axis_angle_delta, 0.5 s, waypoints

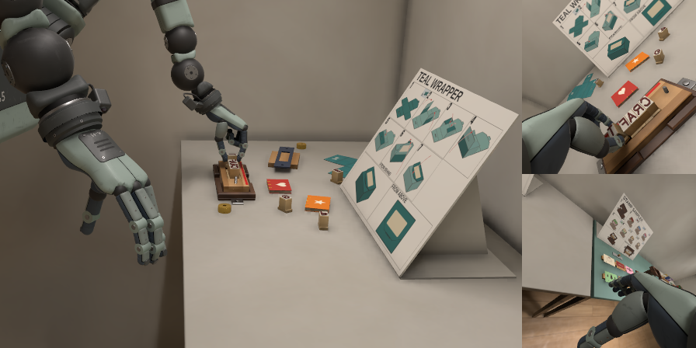R 483 -379 175, 0 0 -100, 94 -34 0, 81, tips 13 -10 103, 18 89 104, 3 90 105, -11 90 102. L 434 345 52, 4 -11 -99, -95 -32 0, 7, tips 13 -25 104, 13 -53 105, 6 -38 53, -9 -36 47. Base. Camera 738 -972 461, -17 93 -31, 98 19 4

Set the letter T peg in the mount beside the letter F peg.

right position: 0.0 -0.1 0.0
left position: 0.0 -0.3 -0.8; rotation: 0.93 0.37 0.02 4.6; gripper: 0.0; thumb: 0.1 -1.6 -0.5; index: 0.2 1.5 -0.5; middle: 0.0 0.1 0.1; ring: 0.0 0.0 0.0
base: 0.0 0.0 0.0
